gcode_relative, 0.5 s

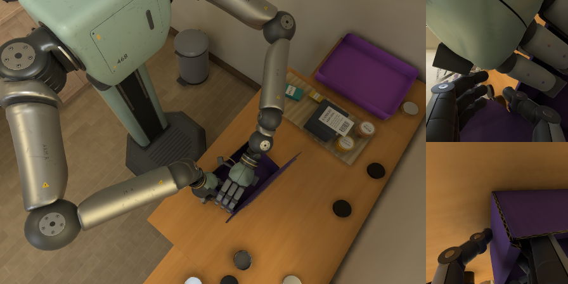R 523 -110 28, 36 17 -92, -2 98 18, 4, tips 0 -14 144, 23 10 145, 0 8 144, -23 7 144. L 575 -123 102, 13 -86 -49, -7 48 -87, 21, tips 0 17 143, 23 -22 146, 0 -22 147, -23 -22 146. Base. Camera 618 -241 957, -24 28 -93, 76 66 0

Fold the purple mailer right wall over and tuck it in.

T1 G91 G1 X0.0 Y0.0 Z0.0 A0.0 B0.0 C0.0 S0.0
T1 M100 (thumb) 0.0 -7.1 4.1
T1 M100 (index) 0.0 4.7 2.7
T1 M100 (middle) 0.0 3.1 2.1
T1 M100 (ring) 0.0 2.7 1.6
T2 G91 G1 X0.2 Y0.3 Z-1.2 A0.0 B0.0 C0.0 S49.4
T2 M100 (thumb) 0.0 5.9 -0.3
